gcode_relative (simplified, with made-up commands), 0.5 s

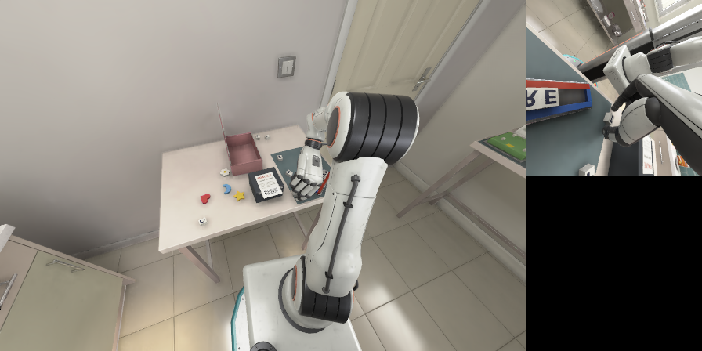R 416 -72 26, 1 44 -90, -100 3 1, 24, tips 22 35 177, 22 99 178, 9 62 106, -14 57 94, -30 56 85. Base. Camera 17 142 633, 64 -12 -76, -18 -98 0

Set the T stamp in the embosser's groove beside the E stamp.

G91 G1 X0.0 Y0.0 Z0.0 A0.0 B0.0 C0.0 S6.3
M100 (thumb) -1.0 10.2 0.1
M100 (index) 0.1 -13.5 -0.6
